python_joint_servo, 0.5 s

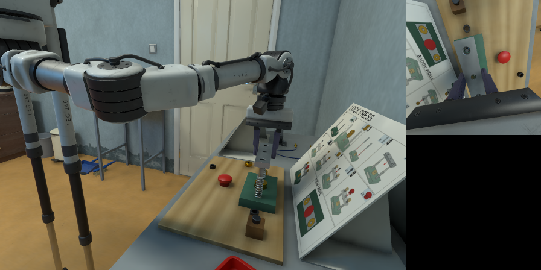R joints 6 83 -77 72 79 -100 -35, 785 303 142, 0 0 -100, -99 -17 -1, 36. Torso joints 648. Base. Camera 901 -260 352, -46 84 -29, 87 49 4
arm.servo_j([0.107, 1.442, -1.345, 1.264, 1.374, -1.740, -0.617])
arm.gripper.move(0.036)
torso.move(0.648)
base.move(0.000, 0.000, 0.000)

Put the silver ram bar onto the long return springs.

arm.servo_j([0.109, 1.406, -1.361, 1.264, 1.345, -1.713, -0.622])
arm.gripper.move(0.026)
